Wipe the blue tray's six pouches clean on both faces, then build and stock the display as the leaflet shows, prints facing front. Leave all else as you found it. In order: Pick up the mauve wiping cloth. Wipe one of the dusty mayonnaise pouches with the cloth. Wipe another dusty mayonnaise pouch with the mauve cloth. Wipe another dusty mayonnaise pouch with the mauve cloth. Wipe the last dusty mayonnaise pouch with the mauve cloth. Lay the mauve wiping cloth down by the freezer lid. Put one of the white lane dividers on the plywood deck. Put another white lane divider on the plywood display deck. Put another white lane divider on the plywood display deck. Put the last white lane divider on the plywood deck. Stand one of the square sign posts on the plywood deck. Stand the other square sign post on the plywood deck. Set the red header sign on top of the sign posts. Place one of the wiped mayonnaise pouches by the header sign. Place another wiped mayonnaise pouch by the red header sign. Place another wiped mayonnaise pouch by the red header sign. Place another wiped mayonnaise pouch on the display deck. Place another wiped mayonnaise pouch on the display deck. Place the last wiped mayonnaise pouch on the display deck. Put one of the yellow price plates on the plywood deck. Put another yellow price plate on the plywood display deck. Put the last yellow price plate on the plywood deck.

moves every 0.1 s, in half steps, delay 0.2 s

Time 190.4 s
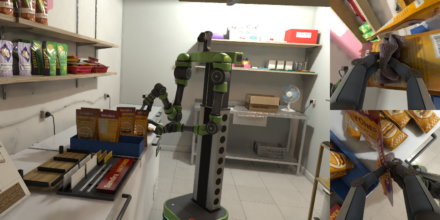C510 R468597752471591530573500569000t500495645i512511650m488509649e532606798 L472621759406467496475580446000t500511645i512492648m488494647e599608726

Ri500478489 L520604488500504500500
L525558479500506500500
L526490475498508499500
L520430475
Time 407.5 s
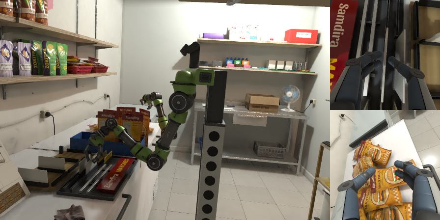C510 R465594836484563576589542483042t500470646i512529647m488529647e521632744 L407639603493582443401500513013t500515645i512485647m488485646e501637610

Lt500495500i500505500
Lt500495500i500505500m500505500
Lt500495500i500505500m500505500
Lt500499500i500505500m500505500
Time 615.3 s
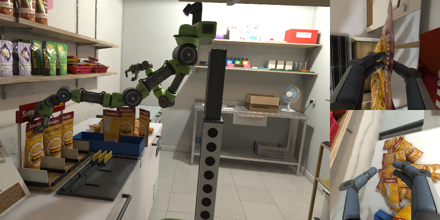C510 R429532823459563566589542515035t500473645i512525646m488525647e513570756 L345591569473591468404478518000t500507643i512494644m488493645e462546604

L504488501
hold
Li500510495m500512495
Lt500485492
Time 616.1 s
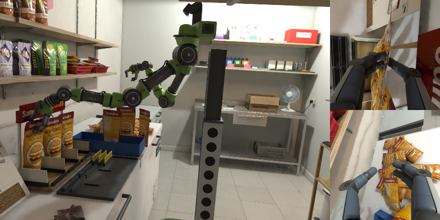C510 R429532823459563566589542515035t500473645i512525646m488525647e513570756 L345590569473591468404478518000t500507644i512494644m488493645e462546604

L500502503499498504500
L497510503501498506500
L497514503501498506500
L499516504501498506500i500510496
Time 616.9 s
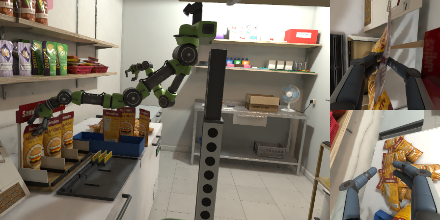C510 R429532823459563566589543515035t500473645i512525646m488525647e513570756 L344595569470590467405474517000t500507644i512494645m488493645e462546605

hold
L502494501501500506500m500513494
hold
hold
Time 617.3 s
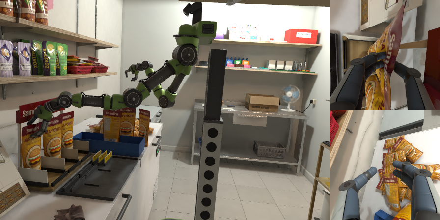C510 R429532823459563566589542515035t500473645i512525646m488525647e513570756 L342596569466588468406469517000t500506643i512494645m488492646e463547605

L506492502
hold
hold
hold
L505498504
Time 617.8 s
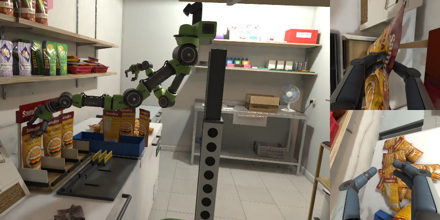C510 R429532823459563566589542515035t500473645i512525646m488525647e513570756 L342596569465588468406469517000t500506643i512494645m488491646e463547605

L505502504
L505504504
hold
Lt500485492
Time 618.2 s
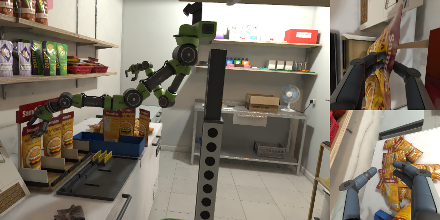C510 R429532823459563566589542515035t500473645i512525646m488525647e513570756 L342597569465588468406469517000t500506643i512494645m488492645e463547605

hold
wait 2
L503500500t500488494i500508497m500510496
L503498500500500500500t500500499i500498500m500500499
Lt500512501i500488501m500490501
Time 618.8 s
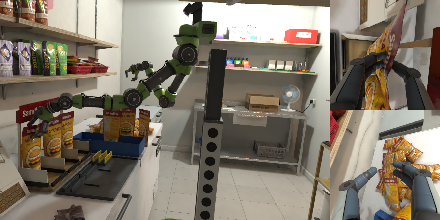C510 R429532823459563566589542515035t500473645i512525646m488525647e513570756 L342598569465588468406469517000t500506643i512494644m488492645e463547605

L504498501t500515502i500485502m500487502
Lt500515502i500485502m500486502
Lt500510501i500492501m500491501
Li500497500m500497500
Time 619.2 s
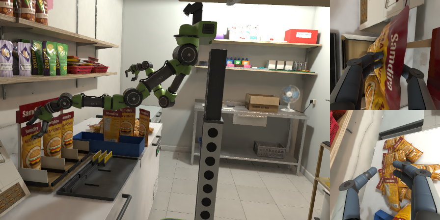C510 R429532823459563566589543515035t500473645i512525646m488525647e513570756 L342598569465588468406469517017t500518645i512484646m488483646e462547605

hold
Lt500499500
Lm500501500
Lt500498500
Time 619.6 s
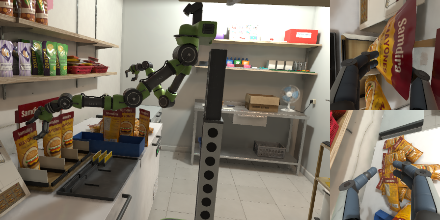C510 R429532823459563566589543515035t500473645i512525646m488525647e513570756 L342598569465588468406469517030t500526646i512479646m488478647e462547605

Lt500497500
hold
hold
Lt500498499
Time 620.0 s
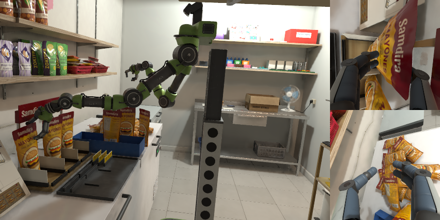C510 R429532823459563566589543515035t500473645i512525646m488525647e513570756 L342598569465588468406469517028t500524646i512479646m488479647e463547605

hold
L504496501
Lt500499500
hold
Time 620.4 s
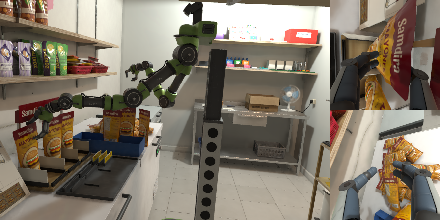C510 R429532823459563566589543515035t500473645i512525646m488525647e513570756 L342598569465588468406469517026t500522645i512479646m488479647e463547605

hold
hold
hold
L506488499501500508500
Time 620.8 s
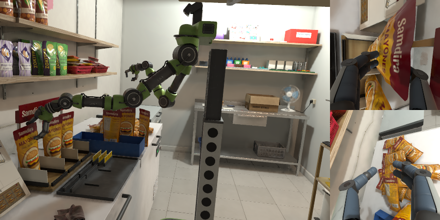C510 R429532823459563566589543515035t500473645i512525646m488525647e513570756 L342598569465588468406469517026t500522645i512479646m488479647e463547605

L507480501503500518500
L510474500505500525500
L511468499504500529500
L511458499506500531500t500500501
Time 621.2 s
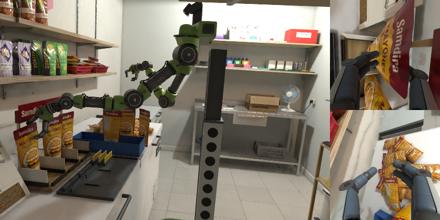C510 R429532823459563566589542515035t500473645i512525646m488525647e513570756 L343596569460586469408464516026t500522645i512479646m488479647e466551605

L511446499506500531500
L516436500504500527500
L524428499503500521500t500500499
L546424494501500506500t500500499
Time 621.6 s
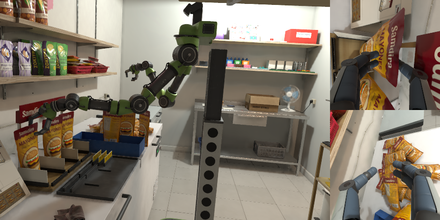C510 R429532823459563566589543515035t500473645i512525646m488525647e513570756 L344589569446579472416448515026t500522646i512479646m488479647e473557605

L566424492498500493500
L569436492499500486500
L560450493499500486500
L538468495
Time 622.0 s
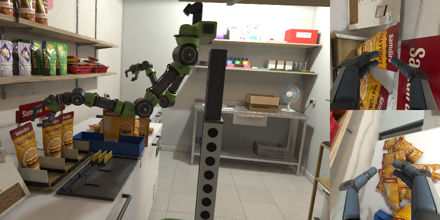C510 R429532823459563566589542515035t500473645i512525646m488525647e513570756 L351577568443578472418445515026t500522645i512479646m488479647e479562606

hold
hold
hold
L503498500
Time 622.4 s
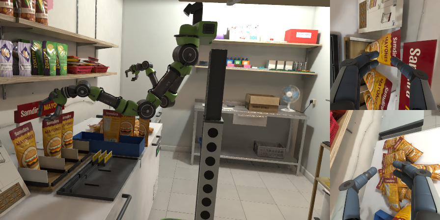C510 R429532823459563566589543515035t500473645i512525646m488525647e513570756 L357572568447580472415449515026t500522645i512479646m488479647e480562605

hold
R496504489500496497500t500491501i500509501m500509500 L514492499
R483516468498488493500i500510501m500510500 L535480495
R466530441497478487500t500492500 L562466497498500499500
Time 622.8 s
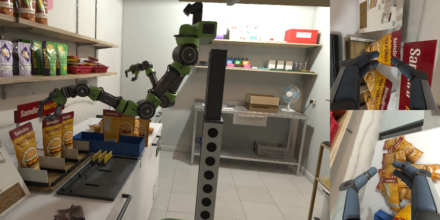C510 R429532823459563566589542515035t500473645i512525646m488525647e513570756 L357572568448580472415450515026t500522645i512479646m488479647e480562605

R453540415497470482500i500504500 L588452500497502497500
R446546399495464478500 L603450517497508495500
R447550389493460476500 L608454539495516491500
R449552386495458478500 L603466564491522485500
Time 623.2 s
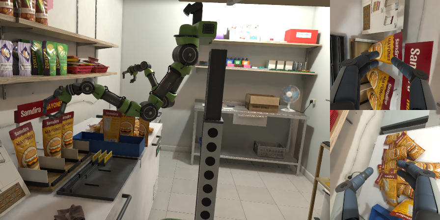C510 R423537813456567560590536525053t500464646i512535647m488535647e511570753 L367566568448580471415450516026t500522645i512479646m488479647e487567606

R453552384496458476500 L595476586490528481500
R459550380498456477500 L588486598489532478500
R466548378498456477500 L583490604488534477500
R471548375498454477500 L581492606488534477500
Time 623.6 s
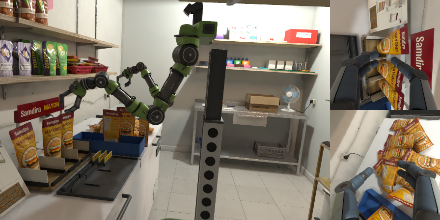C510 R413547791453576546585523548054t500464645i512535647m488535647e509570748 L386561580451583474414460532026t500522645i512479646m488479647e495571610

R477546374498454477500 L581490606488534477500
R483546372499454479500 L584492606488534477500
R489544372498452480500 L583490607488534477500
R496544370500452482500 L583492607488534477500
